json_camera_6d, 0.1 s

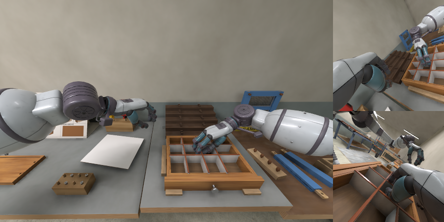R 176 192 534, -39 86 32, -89 -25 -39, 9, tips 26 62 147, 30 94 156, 5 89 156. L -89 58 500, 26 70 67, -61 65 -44, 19, tips 23 -53 151, 30 -96 155, 6 -90 155. Camera 449, 0 -90 -44
{"right": {"position": [0.176, 0.192, 0.534], "rotation": [0.253, 0.434, -0.865, -0.887, -0.254, -0.387], "gripper": 0.009, "thumb": [0.026, 0.062, 0.147], "index": [0.030, 0.094, 0.156], "middle": [0.005, 0.089, 0.156]}, "left": {"position": [-0.089, 0.058, 0.500], "rotation": [0.746, 0.295, -0.597, -0.613, 0.654, -0.443], "gripper": 0.019, "thumb": [0.023, -0.053, 0.151], "index": [0.030, -0.096, 0.155], "middle": [0.006, -0.090, 0.155]}}

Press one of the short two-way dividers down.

{"right": {"position": [0.176, 0.179, 0.527], "rotation": [0.252, 0.435, -0.864, -0.885, -0.258, -0.388], "gripper": 0.043, "thumb": [0.021, 0.019, 0.153], "index": [0.030, 0.087, 0.155], "middle": [0.006, 0.088, 0.155]}, "left": {"position": [-0.090, 0.058, 0.500], "rotation": [0.747, 0.294, -0.597, -0.612, 0.654, -0.443], "gripper": 0.019, "thumb": [0.023, -0.053, 0.151], "index": [0.030, -0.096, 0.155], "middle": [0.006, -0.090, 0.155]}}
